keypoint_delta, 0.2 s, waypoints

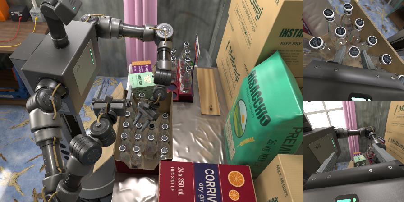R -132 727 648, 9 7 99, 99 -11 -8, 110. L -49 1081 711, -51 72 -48, -69 0 73, 46. Base. Camera 1279, 1 78 63, 100 -1 0

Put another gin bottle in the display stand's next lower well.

R500500500 L500500500528500472473500530 B500500500
